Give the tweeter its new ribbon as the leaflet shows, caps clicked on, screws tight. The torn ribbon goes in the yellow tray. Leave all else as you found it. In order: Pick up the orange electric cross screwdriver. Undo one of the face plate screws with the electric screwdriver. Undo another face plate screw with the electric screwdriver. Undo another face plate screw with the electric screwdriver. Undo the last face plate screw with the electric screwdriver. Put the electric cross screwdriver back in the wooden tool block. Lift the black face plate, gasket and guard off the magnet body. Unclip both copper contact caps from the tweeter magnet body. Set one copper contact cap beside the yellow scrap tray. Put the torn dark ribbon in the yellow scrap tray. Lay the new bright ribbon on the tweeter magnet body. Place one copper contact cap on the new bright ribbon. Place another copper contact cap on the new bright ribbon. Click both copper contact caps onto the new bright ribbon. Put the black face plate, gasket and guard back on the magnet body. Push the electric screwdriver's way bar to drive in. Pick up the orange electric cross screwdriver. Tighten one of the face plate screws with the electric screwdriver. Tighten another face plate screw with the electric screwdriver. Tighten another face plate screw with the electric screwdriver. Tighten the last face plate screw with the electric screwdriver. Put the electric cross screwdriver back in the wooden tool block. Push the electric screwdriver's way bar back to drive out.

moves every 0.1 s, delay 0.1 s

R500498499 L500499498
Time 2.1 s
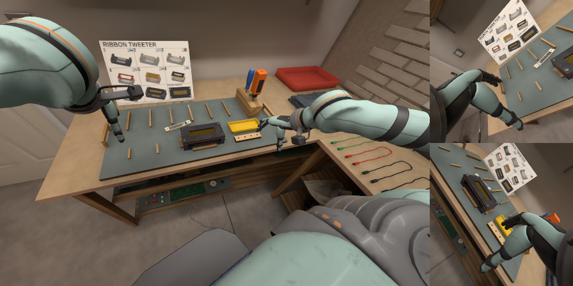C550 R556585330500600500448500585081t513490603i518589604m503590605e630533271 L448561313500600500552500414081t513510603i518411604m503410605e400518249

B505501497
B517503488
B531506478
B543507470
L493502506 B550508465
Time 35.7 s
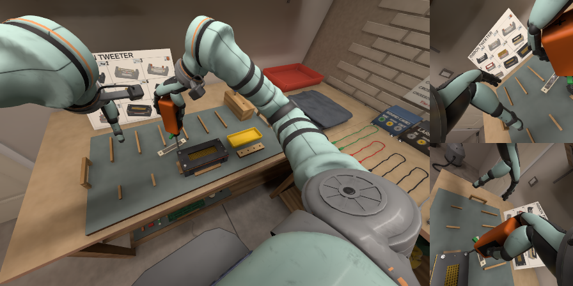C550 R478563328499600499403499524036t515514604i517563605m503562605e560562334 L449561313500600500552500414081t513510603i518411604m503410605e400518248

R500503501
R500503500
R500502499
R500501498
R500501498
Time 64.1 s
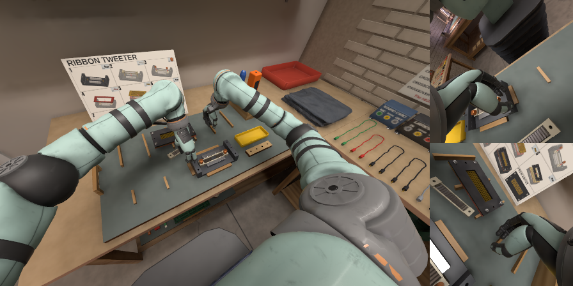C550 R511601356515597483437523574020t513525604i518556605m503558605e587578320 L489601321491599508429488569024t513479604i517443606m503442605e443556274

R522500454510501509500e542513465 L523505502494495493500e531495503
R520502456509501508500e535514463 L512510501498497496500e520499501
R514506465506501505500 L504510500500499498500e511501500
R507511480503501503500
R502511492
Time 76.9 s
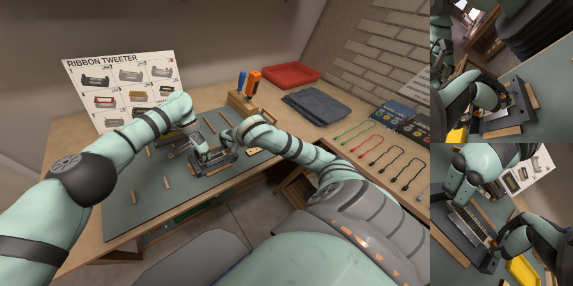C550 R523608336508600504446501584019t513517604i513561605m505536563e602587303 L498609322500600500424500565007t513471604i518452605m503451605e453556274

R499498499500501499500
R499498499
hold
hold
R500498498501501500500
hold
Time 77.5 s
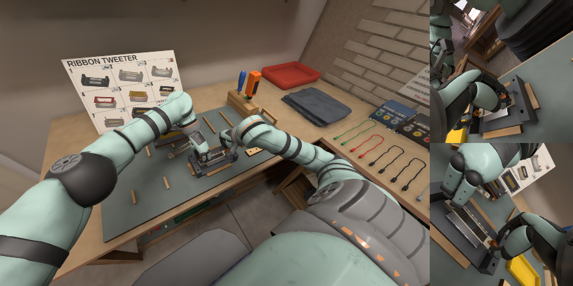C550 R523608336509600504447501585019t513517604i513561605m505536563e601587304 L498609322500600500424500565007t513471604i518452605m503451605e453556274

R500499499
R500499499500500499500
hold
hold
R499498499501501500500
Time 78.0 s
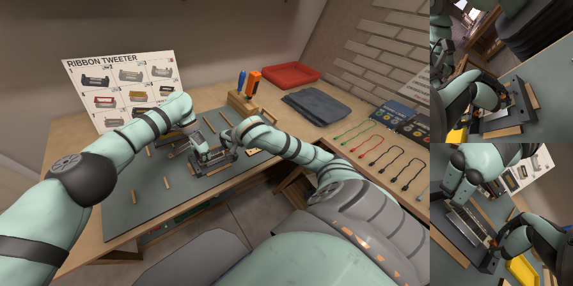C550 R523608336509599505448501585019t513517604i513561605m505536563e601587304 L498609322500600500424500565007t513471604i518452605m503451605e453556274

hold
R500499498500501499500
hold
R500498499
hold
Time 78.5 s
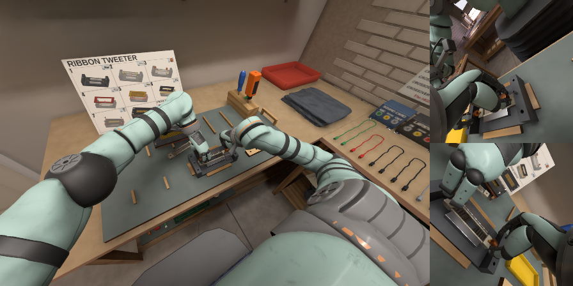C550 R523608336510599505449501586019t513517604i513561605m505536563e600587304 L498609322500600500424500565007t513471604i518452605m503451605e453556274

R499498499501501500500
hold
hold
R500498499500500499500
hold
hold
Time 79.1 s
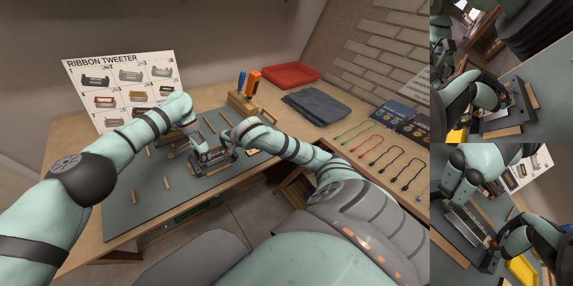C550 R523608337511599505450501586019t513517604i513561605m505536563e600587305 L498609322500600500424500565007t513471604i518452605m503451605e453556274

R500499498501501500500
hold
hold
hold
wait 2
R499498499500500499500
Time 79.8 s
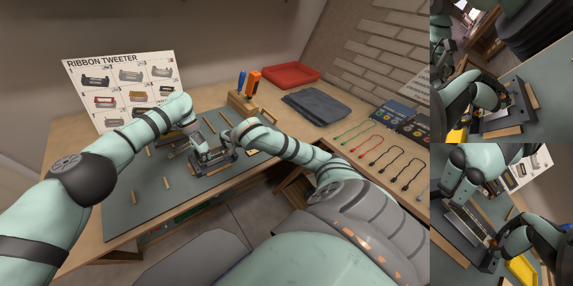C550 R523608336511599506451500587019t513517604i513561605m505536563e600587305 L498609322500600500424500565007t513471604i518452605m503451605e453556274

R499498499500501499500
R500499499
hold
hold
hold
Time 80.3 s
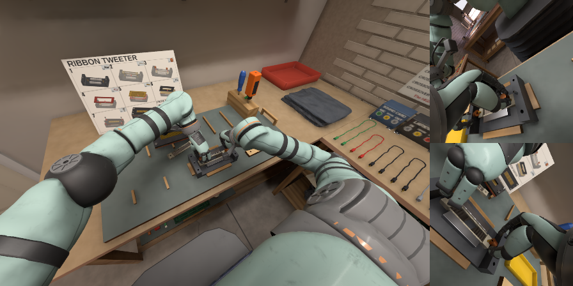C550 R523608337512599506451501587019t513517604i513561605m505536563e600587305 L498609322500600500424500565007t513471604i518452605m503451605e453556274

R499498498501501499500 Lt502483493m501507497
hold
R500498499
hold
R500498499500501500500
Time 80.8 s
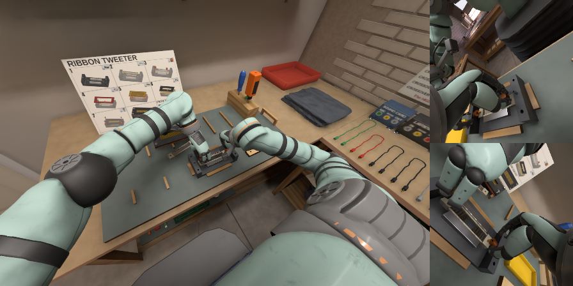C550 R523608337513599506452501588019t513517604i513561605m505536563e599587306 L498609322500600500424500565006t513470604i518451605m503451605e453556274

hold
R499499499
R499499499501500499500
R500498498501501499500
R500498498
